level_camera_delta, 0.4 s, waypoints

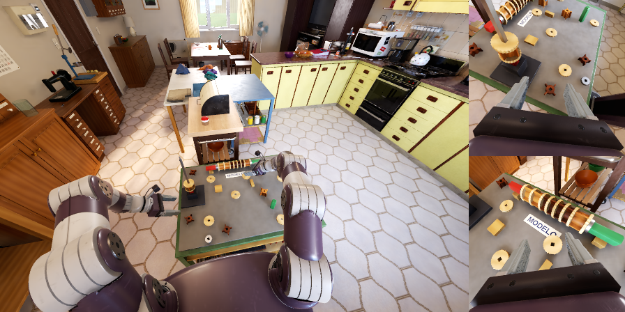R 95 769 646, -60 70 40, 56 0 83, 71. L -291 713 370, 64 70 32, 45 0 -90, 71. Base. Camera 875, 0 71 71, 100 0 0

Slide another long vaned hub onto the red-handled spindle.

R585522536500527499500 L500500500 B500500500
